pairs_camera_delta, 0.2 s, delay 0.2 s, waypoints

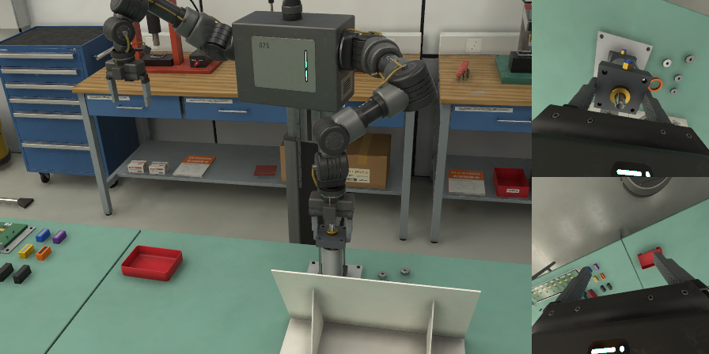R -402 -230 1751, 6 88 47, 90 15 -41, 110. L 174 154 1538, 6 88 47, 97 5 -24, 74. Camera 1018, -6 -88 -47

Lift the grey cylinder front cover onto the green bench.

R: position x=+0 y=+0 z=+1 rotation rx=-0.1 ry=+0.0 rz=+0.0 | L: position x=-2 y=-56 z=-30 rotation rx=-0.5 ry=-0.2 rz=-0.1 grip=-10
